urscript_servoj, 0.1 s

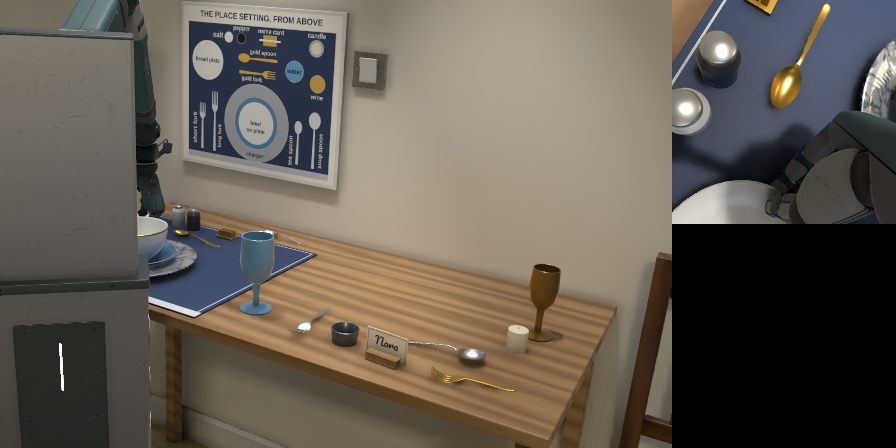R joints 17 51 104 25 135, 547 -139 33, 53 28 -80, -70 -38 -60, 0, tips 13 44 123, 17 55 125, 4 56 123. Torso joints 668. Base. Camera -1247 -109 583, 92 -27 -29, -27 -96 6
servoj([0.3038, 0.8965, 1.8112, 0.4328, 2.3491])
rq_move(255)
set_thumb([0.013, 0.044, 0.123])
set_index([0.017, 0.055, 0.125])
set_middle([0.004, 0.056, 0.123])
set_torso([0.668])
set_base([0.000, 0.000, 0.0000])

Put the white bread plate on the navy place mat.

servoj([0.3080, 0.9136, 1.8090, 0.4167, 2.3468])
rq_move(254)
set_thumb([0.023, 0.069, 0.110])
set_index([0.020, 0.038, 0.117])
set_middle([0.004, 0.051, 0.121])
set_base([0.000, 0.000, -0.0001])
